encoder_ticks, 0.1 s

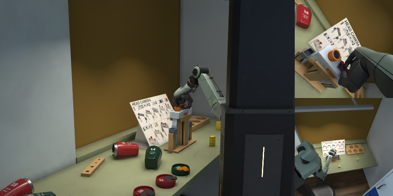R joints -24 4 126 9 -89 -43, 513 225 1002, 33 -16 -93, 45 90 1, 2, tips 23 41 128, 24 73 130, 8 52 81, -13 49 72. Torso joints 720. Base. Camera -1144 350 1327, 99 5 -16, 5 -100 -1
1773,2090,3487,2153,1038,1556,2,23,41,128,24,73,130,8,52,81,-13,49,72,720,0,0,2048

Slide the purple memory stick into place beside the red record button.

1775,2088,3487,2153,1035,1553,0,23,45,126,25,67,128,8,52,78,-13,50,69,720,0,0,2048
